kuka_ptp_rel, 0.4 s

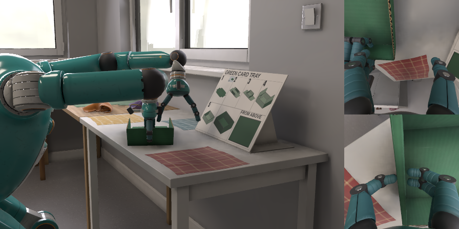R joints 121 45 -77 96 93 -88 6, 514 -24 16, -1 0 -100, 31 95 0, 19, tips 0 -18 129, 12 18 131, -12 18 131. L joints 131 36 -83 52 -60 84 25, 631 -21 97, -13 -34 -93, 95 -32 -1, 126, tips 0 75 146, 12 -75 146, -12 -74 147. Torso joints 270. Base. Camera 65 -1405 365, 36 92 -17, 93 -36 -1

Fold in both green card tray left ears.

R: PTP_REL {A1 0.34, A2 0.16, A3 0.30, A4 0.05, A5 0.39, A6 -0.42, A7 -0.01}
R: GRIP(21.7)
R: SET_thumb({thumb_x 0.0, thumb_y -0.7, thumb_z 1.0})
R: SET_middle({middle_x 0.0, middle_y 1.1, middle_z 0.0})
L: PTP_REL {A1 -0.25, A2 8.45, A3 -1.10, A4 7.82, A5 -3.40, A6 -0.65, A7 -1.12}
